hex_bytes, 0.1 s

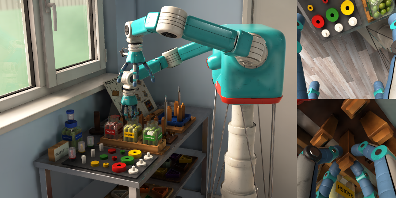R -106 632 1905, -1 100 0, 92 0 -40, 19, tips 0 -16 123, 18 0 123, 0 17 123, -18 0 123. L -58 363 1611, 0 100 0, 5 0 100, 126, tips 0 73 123, 73 0 123, 0 -73 123, -73 0 123. Base. Camera 732, 0 27 96, 100 1 0

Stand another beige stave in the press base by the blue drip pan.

800800800800800800FFF80085E7BC78480079980078479A87C800799800800800800800800000800800800800800800800800800800800800800800800
